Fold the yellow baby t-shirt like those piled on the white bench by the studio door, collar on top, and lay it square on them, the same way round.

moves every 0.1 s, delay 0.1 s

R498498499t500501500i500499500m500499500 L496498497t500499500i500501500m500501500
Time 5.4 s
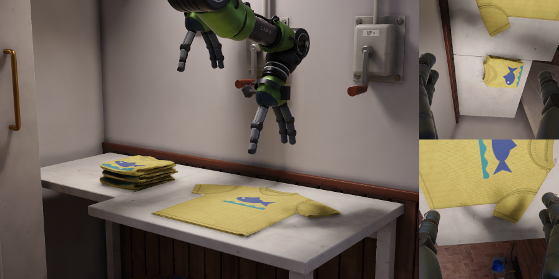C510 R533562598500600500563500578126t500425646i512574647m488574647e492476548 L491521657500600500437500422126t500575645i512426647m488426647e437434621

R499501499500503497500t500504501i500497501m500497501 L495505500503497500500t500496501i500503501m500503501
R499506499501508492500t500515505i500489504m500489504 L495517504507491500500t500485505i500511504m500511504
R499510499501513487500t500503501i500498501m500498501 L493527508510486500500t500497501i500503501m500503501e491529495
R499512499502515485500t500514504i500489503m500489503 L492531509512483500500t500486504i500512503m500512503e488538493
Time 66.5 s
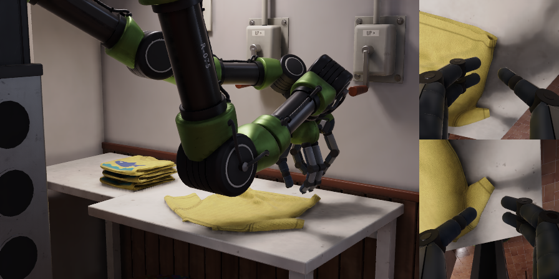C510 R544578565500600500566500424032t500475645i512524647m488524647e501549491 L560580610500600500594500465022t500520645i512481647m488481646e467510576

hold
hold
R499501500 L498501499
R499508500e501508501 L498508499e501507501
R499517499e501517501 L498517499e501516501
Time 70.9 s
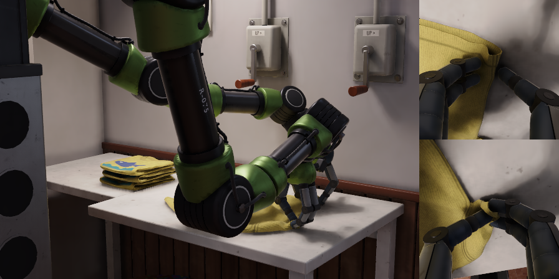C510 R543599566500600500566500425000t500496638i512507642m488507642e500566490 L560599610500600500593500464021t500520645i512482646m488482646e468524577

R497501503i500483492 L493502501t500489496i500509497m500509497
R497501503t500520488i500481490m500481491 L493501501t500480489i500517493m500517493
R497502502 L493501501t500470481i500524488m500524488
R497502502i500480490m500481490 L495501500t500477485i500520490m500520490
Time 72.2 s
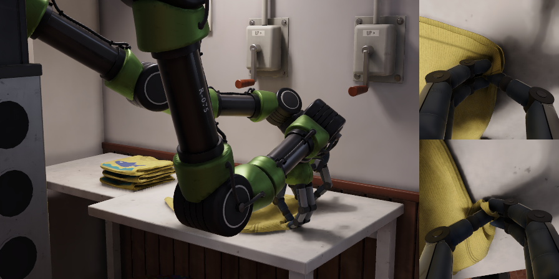C510 R542600568500600500566500425000t500496639i512507644m488507643e500565491 L557600611500600500593500464000t500505639i512494642m488495642e466527577

R496482502499499499500 L496492501498500493500i500519491
R494479503499499498500i500479489 L496489501497500493500m500518491
R492480504499498498500 L494488502497500493500t500478486i500519490
R491480506 L494488502497500493500
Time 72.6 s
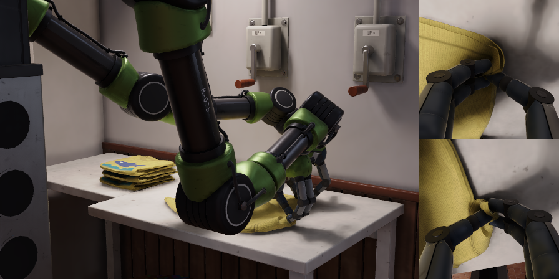C510 R541595568501600499567498425000t500496639i512506644m488506644e500565492 L557598611506600498593494464000t500505640i512495643m488495643e462533576

R490482508499498499500t500522486m500480489 L494490503497500493500t500477486m500518490
R489482509498499499500 L494491503497500493500
R488484510498498499500 L493491505497500493500i500519490
R486486511m500479489 L492492506498500493500m500519490
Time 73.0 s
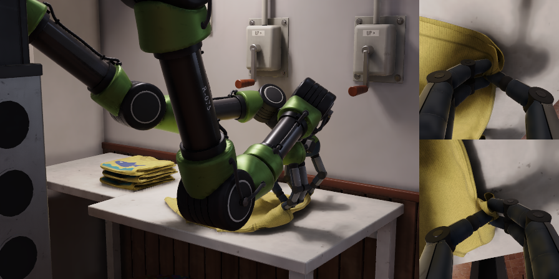C510 R538589571503600497568496427000t500496639i512506644m488506644e501564495 L556595612514599494592485465000t500505640i512494643m488495643e457537577

R485487512499498499500 L492492506497501493500i500520489
R484488513 L491493505497501493500t500477485
R483489513499499498500 L491494506497500493500
R482491514499499498500i500479488 L491496506497500493500
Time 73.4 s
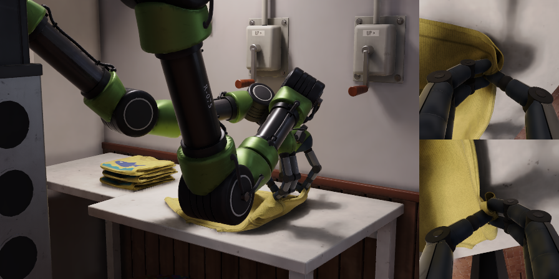C510 R534585575504600496570494428000t500496640i512506644m488506644e501563498 L554592614522597491591476465000t500505640i512494643m488495643e453541577

R482493514499498498500 L491496507497500493500
R483495514499498499500 L491496507498500493500
R487497510 L493498504498500495500
R493498505
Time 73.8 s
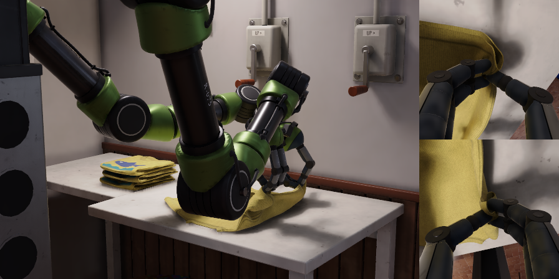C510 R528582579506600495571492430000t500496640i512506644m488506644e500562501 L551591617530595488588468466000t500505640i512494643m488495643e449544578

hold
hold
hold
hold
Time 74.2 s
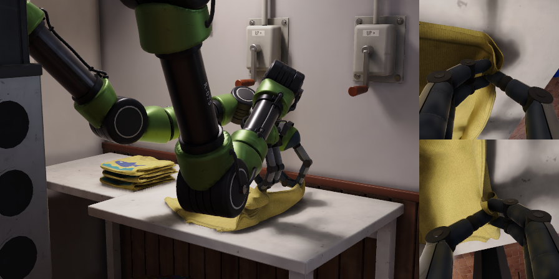C510 R527582581506600494571492430000t500496640i512506644m488506644e499562502 L550591617532594487588465466000t500505640i512494643m488495643e448545578

hold
L500499499
hold
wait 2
R493498504499500499500 L497497502500500498500
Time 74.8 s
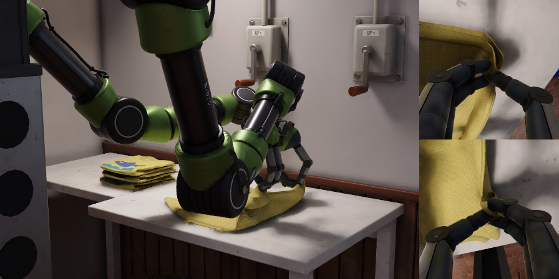C510 R527582581506600494571492430000t500496640i512506644m488506644e500562502 L551591617532594487588466466000t500505640i512494643m488495643e448544578

R487497509499500498500 L494495505499500495500
R483498513499499498500 L492496507498500494500
R482500515499499498500 L491498507497501493500
R483502514499498498500 L491500507497501493500
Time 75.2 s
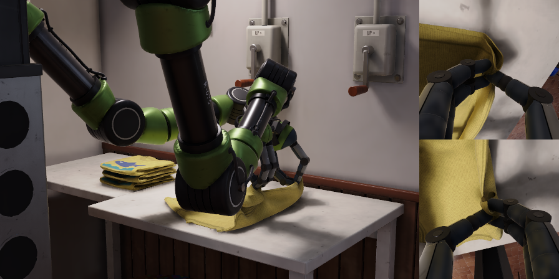C510 R523582584508599493571490431000t500496640i512506644m488506644e499562504 L549590619536592486586461467000t500505640i512494643m488495643e446546578

R483504514 L492501506497500493500
R484507512499498499500 L492503505497500493500
R485508511499499499500 L493503505498500493500
R486509511499499498500 L493504505498500493500
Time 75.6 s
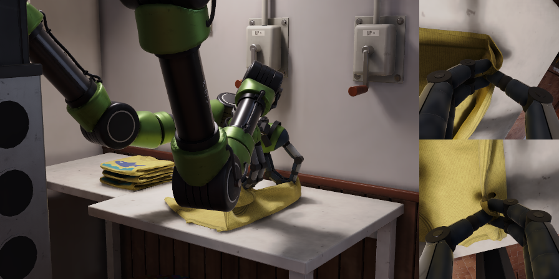C510 R518583588510599492572487432000t500496640i512506644m488506644e497561507 L547591621544588483582453468000t500505640i512494643m488495643e443547579

R487511510499498498500 L494504505497500493500
R489512509 L494505504497500493500
R490513507499498499500 L494506504497500493500
R492513506499498499500 L495506502497500493500
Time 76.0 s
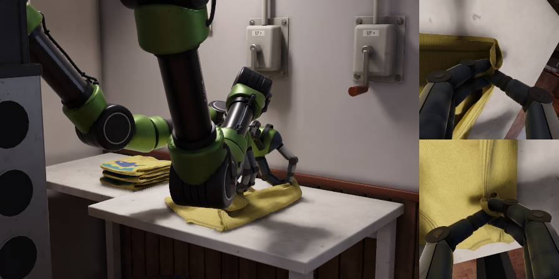C510 R514587592512599491573485433000t500496640i512506644m488506644e495560508 L545592623551584480578446469000t500505640i512494643m488495643e440548580

R493514504 L496506502497500493500
R495515503499499499500 L497507501497500493500
R497515501499499498500 L498507501498500493500
R498510501
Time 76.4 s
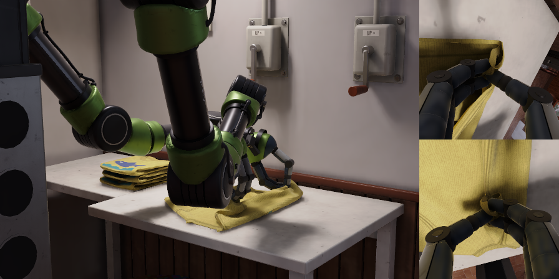C510 R512592593513599489574483435000t500496640i512506644m488506644e494560509 L544595623557579477573438471000t500505640i512494643m488495643e438549581

hold
R499501499
L499499499
hold
hold
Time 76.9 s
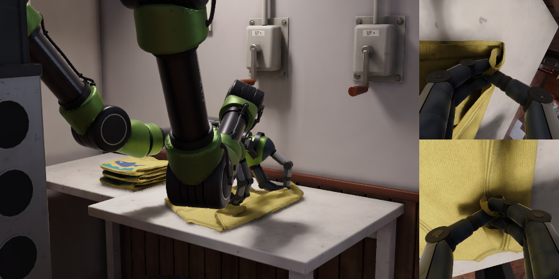C510 R511594594514598489574482435000t500496640i512506644m488506644e494561508 L544596624560577477571436472000t500504640i512494643m488495643e438549581

hold
hold
L500499498
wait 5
R502497497
R505495495 L500499498
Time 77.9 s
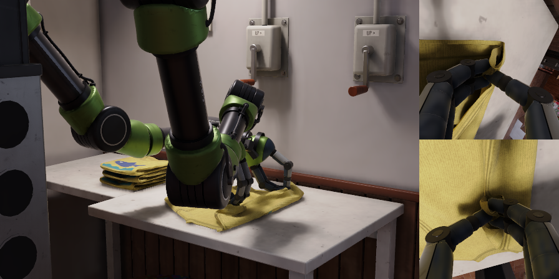C510 R511594594514598489574482435000t500496640i512506644m488506644e494561508 L544596623560577477571436471000t500504640i512494643m488495643e438549581

R507494493
R508493492 L501498498
R508493491 L501498498
R507493491
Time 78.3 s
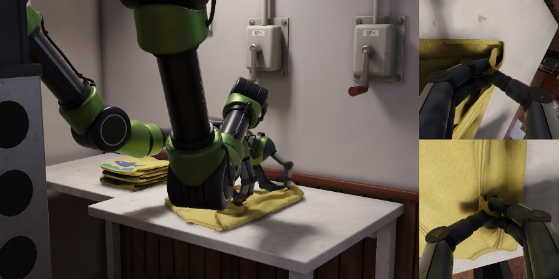C510 R514592592514598489574482435000t500496640i512506644m488506644e494561508 L544595623560577477571436471000t500504640i512494643m488495643e438549581

R507495491
R507497492 L500499498
R507499493 L501499498
R507500493
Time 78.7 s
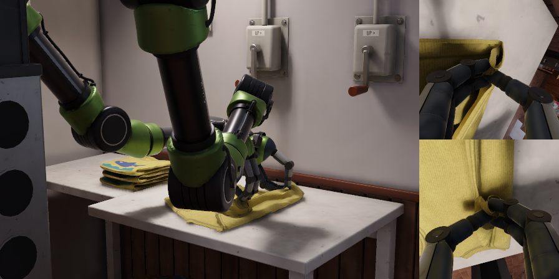C510 R516591589514598489574482435000t500496640i512506644m488506644e495561506 L545595623560577477571436471000t500504640i512494643m488495643e438549580

R507500493 L501498498
R506499492
R506499492 L500498498
R506499493 L500499498
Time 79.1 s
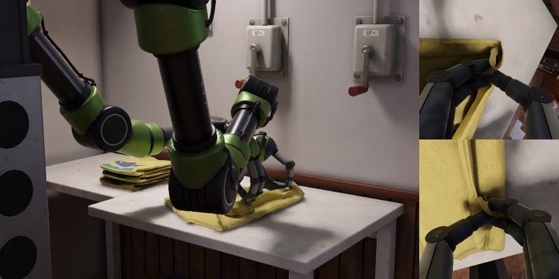C510 R519591587514598489574482435000t500496640i512506644m488506644e496562505 L545595623559577477571436471000t500504640i512494643m488495643e438549580

R505499495
hold
hold
hold
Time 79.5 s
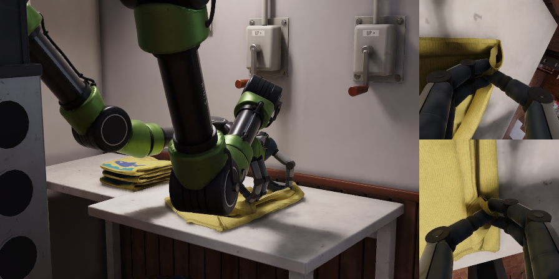C510 R520591586514598489574482435000t500496640i512506644m488506644e496562504 L545595622559577477571436471000t500504640i512494643m488495643e438549580

R495500502 L499499500
R492500506 L498499500
R489499509 L497499501
R488499510 L497499501
R488499510 L497500501
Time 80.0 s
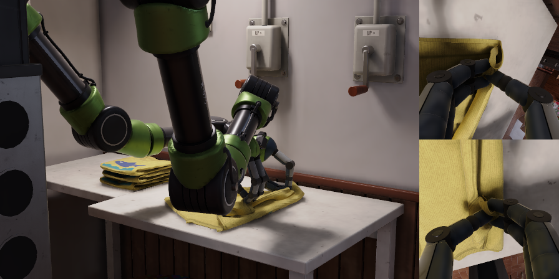C510 R518591587514598489574482435000t500496640i512506644m488506644e495562505 L545595622559577477571436471000t500504640i512494643m488495643e438549580

R488499509 L497500501
R490501508 L496500501
R491502506
R492503505 L497499501
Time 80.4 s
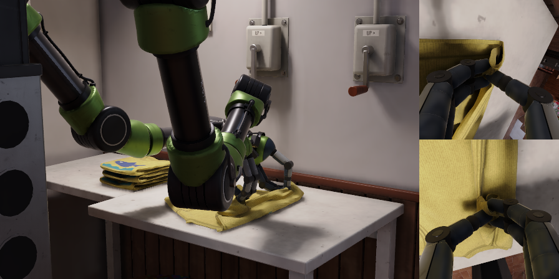C510 R515591591514598489574482435000t500496640i512506644m488506644e495561507 L544595623559577477571436471000t500504640i512494643m488495643e438550581

R492504505 L497499501
R493504505 L497500502
R493504505 L497500501
R493503505 L497500501
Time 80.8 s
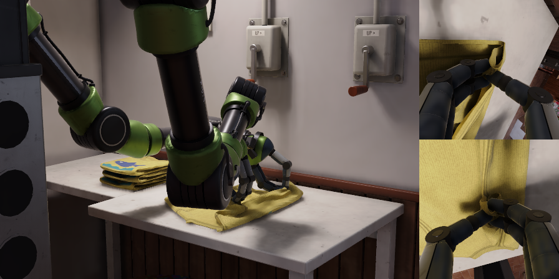C510 R512593592514598489574482435000t500496640i512506644m488506644e494561508 L543595624559577477571436471000t500504640i512494643m488495643e437550581

R492503505 L497499501
R492504505 L497500501
R493504504 L497499501
R495502503t500521487i500480489m500480489 Lt500478486i500520490
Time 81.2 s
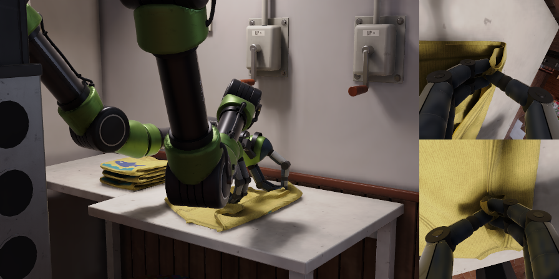C510 R510594594514598489574482435000t500496640i512506644m488506644e493560509 L542596624560577477571436471000t500504640i512494643m488495643e437550581

R497501502t500519489i500481490m500482490 Lt500480488i500518491m500518491
R497500501t500515493i500486493m500486493 L500498499t500484492i500514494m500513494
R498500501t500512495i500488495m500488495 Lt500487494i500511495m500511495
R498499501t500507498i500492497m500493497 L501497499t500492497i500507497m500507497
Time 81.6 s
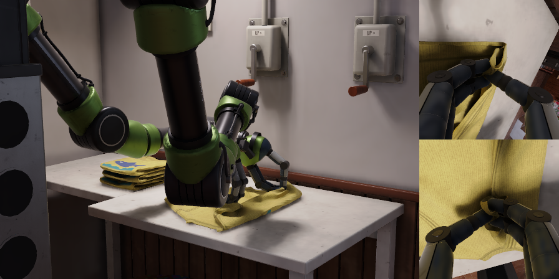C510 R508595596514598489574482435000t500496640i512507644m488507644e493560509 L542596625560577477571436472000t500505640i512494644m488495643e437550581

R498499501t500495502i500502500m500502500 L501497499t500504502i500497501m500497501
Rt500487505i500509502m500509502 L501497499t500512504i500490502m500490502
R498499500t500486505 Lt500513504i500490502m500489502
R498499500t500486504i500511502m500511502 L501497499t500513503i500489502m500489502
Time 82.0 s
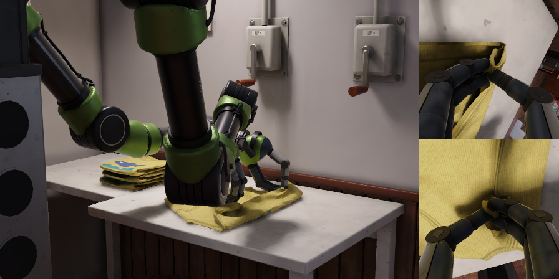C510 R508595596514598489574482435000t500492642i512510645m488509645e493560510 L542595625559577477571436471000t500508643i512491645m488491645e437550581

R497499501t500494501i500506500m500506500 Lt500507501i500494501m500494501
Rt500495500i500505500m500506500 L501497499t500505500i500495500m500495500
R498500501i500503500 Lt500504500i500496500m500496500
R498500501t500496500i500504500m500504500 L500497499t500504500i500496500m500496500
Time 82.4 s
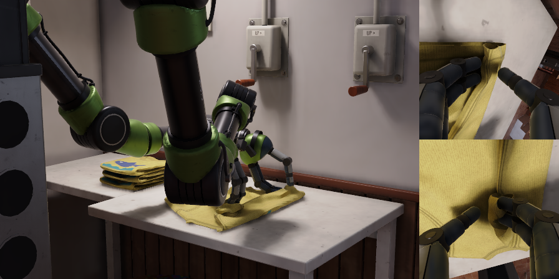C510 R507595597514598489574482435022t500480646i512519647m488519646e493560510 L543595625559577477571436471022t500520645i512481647m488481646e437549581

hold
L500498499
hold
hold
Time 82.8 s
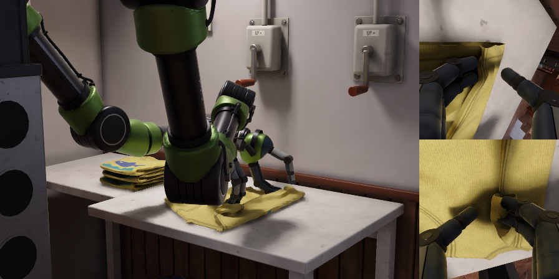C510 R507595597514598489574482435030t500476646i512523647m488523646e492560511 L543594625559577477571436471030t500524645i512477647m488477646e437549581

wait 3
R500499499
hold
hold
R498499499500500501500 L496498500
R496499500501500502500 L492497502
R494499501501501502500 L489496504
R494499501502501502500 L488496504
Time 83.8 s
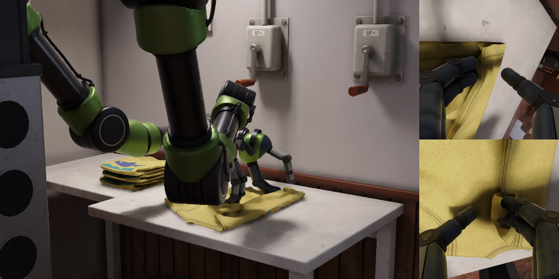C510 R506595597513599489574483435030t500476646i512523647m488523646e492560511 L542594625560577477572436472030t500524645i512477647m488477646e437550581

R493499501502501502500 L488496504
R494500501502501502500 L488496504
R494500501502501502500 L487494504500500501500
R494500501502501502500 L486491502501500503500
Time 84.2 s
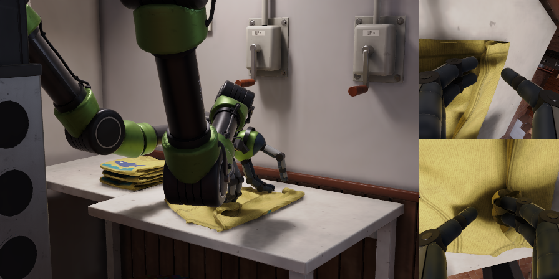C510 R504595598511599491574486434030t500476646i512523647m488523646e492560510 L538593627560577477571436472030t500524645i512477647m488477646e434551581

R494499502502501502500 L485488501502500505500
R494499502502501502500 L484487501502500506500
R494499501502501502500 L484487501502500506500
R493499501502501502500 L484487501502500505500
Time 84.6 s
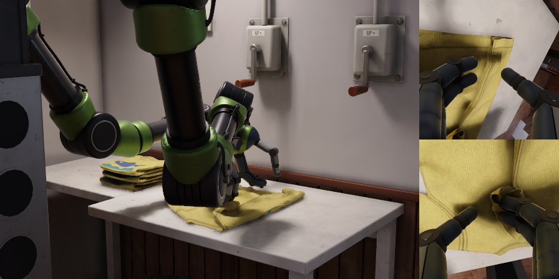C510 R502595599508599493573489433030t500476646i512523647m488523646e492560509 L533589628555580478575441470030t500524645i512477647m488477646e432553580

R493499501502501502500 L485487501502499505500
R494499502502501502500 L485487500502499505500
R494499501502501502500 L485487500502499506500
R494499501502501502500 L485487500502500506500
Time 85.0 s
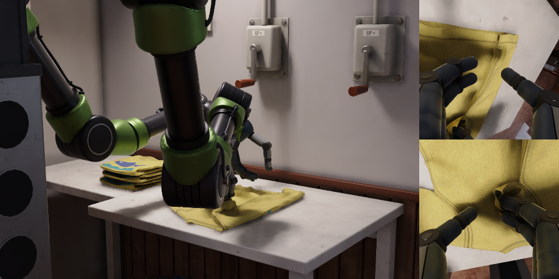C510 R500595600506600495573493432030t500476646i512523647m488523646e491561509 L528585628551584481578446470030t500524645i512477647m488477646e430554579

R496500500501501502500 L490490500
hold
L498498500
hold
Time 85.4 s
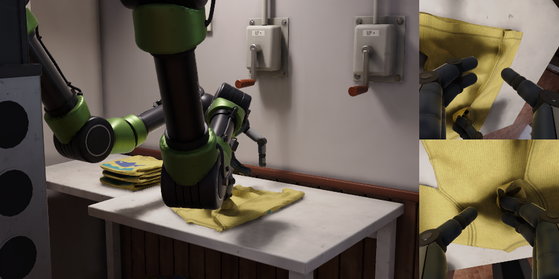C510 R499595600504600496572495431030t500476646i512523647m488523646e491561508 L524583629547586482581450469030t500524645i512477647m488477646e429555578

R499499499
hold
R500497499
R502495498
R503492497
R503491496
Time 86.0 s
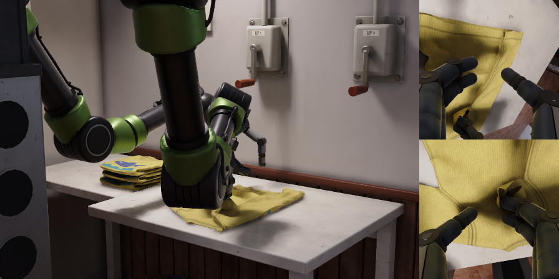C510 R499594600504600496572495431030t500476646i512523647m488523646e491561508 L524583629547586482581450469030t500524645i512477647m488477646e429555578

R504491495
R505491494501501501500
R507491492502502501500
R508491491503503502500
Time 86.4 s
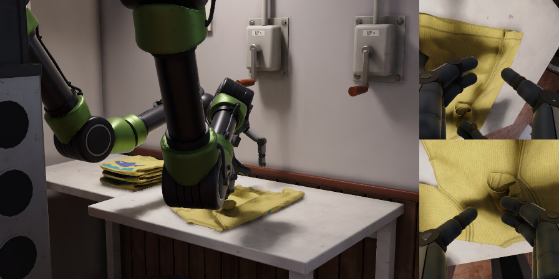C510 R500592599503600497572495431030t500476646i512523647m488523646e492561508 L524583629547586482581450469030t500524645i512477647m488477646e429555578

R508492491502503502500
R507492491502503502500
R509494490502503502500
R511498488501503501500
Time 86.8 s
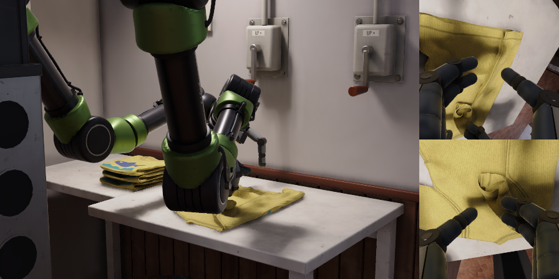C510 R503589596501600499570499428030t500476646i512523647m488523646e493562505 L524583629547586482581450469030t500524645i512477647m488477646e429555578

R514502487500503500500
R516504486500503500500
R513504489500503500500
R508503492
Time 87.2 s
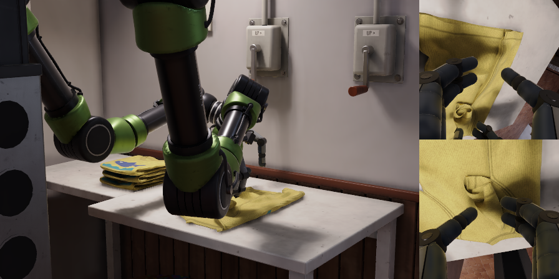C510 R507589592500600500567500426030t500476646i512523647m488523646e493563502 L524583629547586482581450469030t500524645i512477647m488477646e429555578

hold
hold
hold
R500499500504496503500t500497500i500503500m500503500
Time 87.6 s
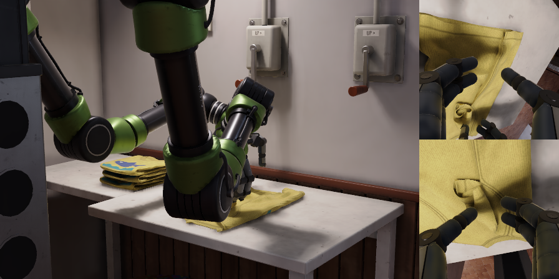C510 R509590591500600500566500425030t500476646i512523647m488523646e494564501 L524583629547586482581450469030t500524645i512477647m488477646e429555578

R500500501507493507500t500496500i500504500m500504500
R501500501510490509500t500495500i500505500m500505500
R502501501511489510500
R501501501511489510500t500495500i500505500m500505500
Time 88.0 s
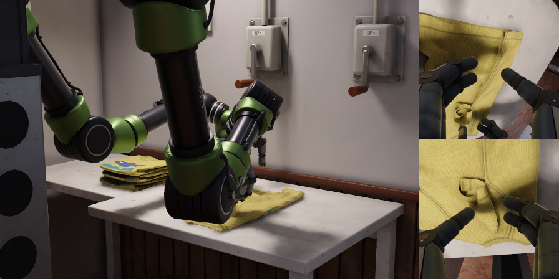C510 R509590591493599507571511431038t500472646i512527647m488527646e494564499 L524583629547586482581450469030t500524645i512477647m488477646e429555578

R501501501511489511500
R501500501511489510500t500495500i500506500m500506500
R501501501511490510500t500496500
R500503501508493507500
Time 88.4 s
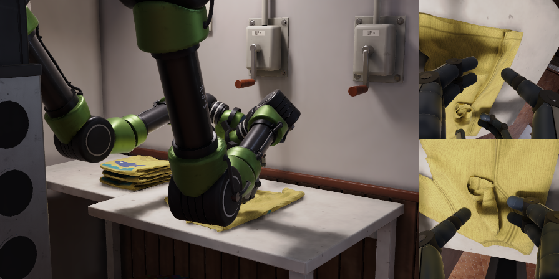C510 R509590592479596518577527443048t500467646i512532647m488532646e496564498 L524583629547586482581450469030t500524645i512477647m488477646e429555578

R498506502504496504500
R497507502
R496507502
R494505503
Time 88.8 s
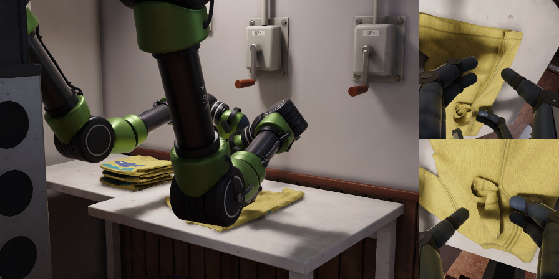C510 R509592593473594522578534448052t500465646i512534647m488534646e497564497 L524583629547586482581450469030t500524645i512477647m488477646e429555578

R492503503
R490501504
R490500504
R490499505
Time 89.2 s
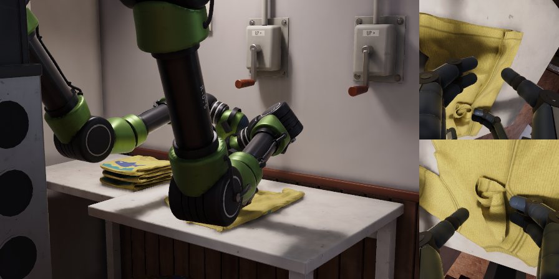C510 R506594594473594522578534448052t500465646i512534647m488534646e497564498 L524583629547586482581450469030t500524645i512477647m488477646e429555578

R489499505
R489499505
R489499505
R490499505
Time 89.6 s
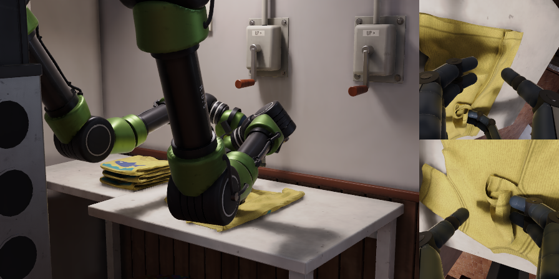C510 R503594596473594521578534448052t500465646i512534647m488534646e496564498 L524583629547586482581450469030t500524645i512477647m488477646e429555578

R490499505
R490499504
R489499504
R489499505
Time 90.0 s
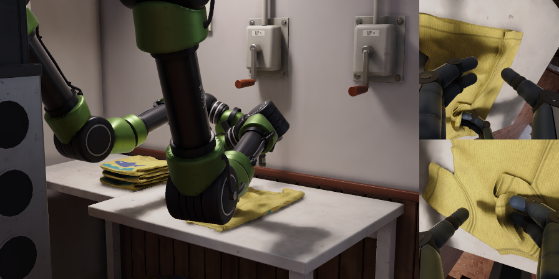C510 R500594598474594521578534448052t500465646i512534647m488534646e495564499 L524583629547586482581450469030t500524645i512477647m488477646e429555578

R490499505
R493500503
hold
hold
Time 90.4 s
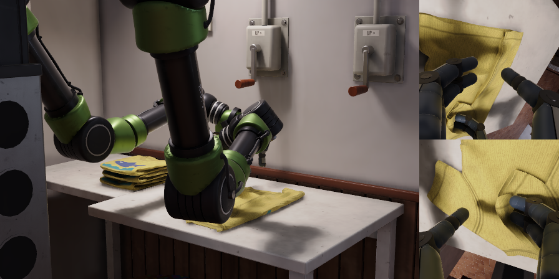C510 R497594600474594521578534448052t500465646i512534647m488534646e494564500 L524583629547586482581450469030t500524645i512477647m488477646e429555578

hold
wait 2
R495499501
R491499502
R488499503
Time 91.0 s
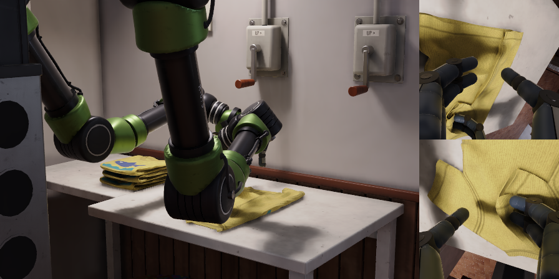C510 R496594600473594521578534448052t500465646i512534647m488534646e494564499 L524583629547586482581450469030t500524645i512477647m488477646e429555578

R488499502
R488499502
R487500502
R487500503
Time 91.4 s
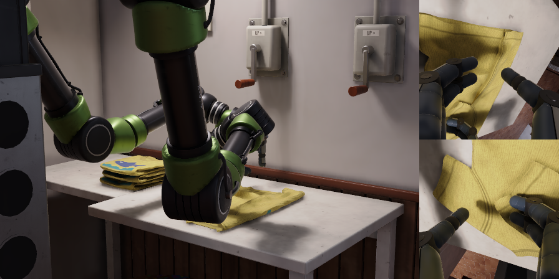C510 R492593601474594522578534448052t500465646i512534647m488534646e493564500 L524583629547586482581450469030t500524645i512477647m488477646e429555578

R487500503
R487499503
R487499503
R487499502
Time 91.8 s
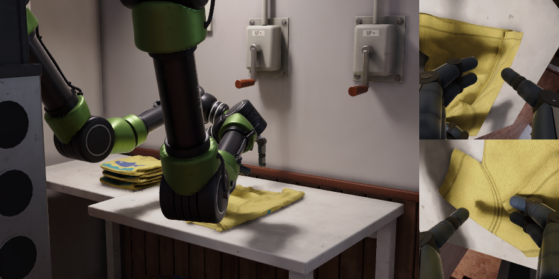C510 R488594602474594521578534448052t500465646i512534647m488534646e492564500 L524583629547586482581450469030t500524645i512477647m488477646e429555578

R487499502
R487498502
R487498502
R487498501
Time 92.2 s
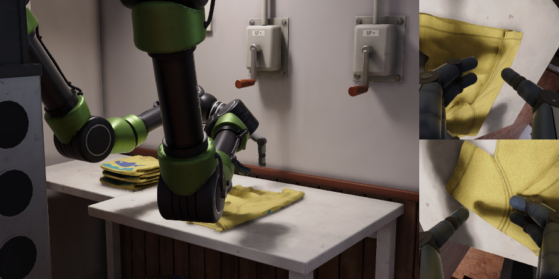C510 R483593603473594521578534448052t500465646i512534647m488534646e491564500 L524583629547586482581450469030t500524645i512477647m488477646e429555578

R488497501t500501500i500499500
R490494500m500499500
R494490500m500500501
R497487499t500507498i500495499m500495499
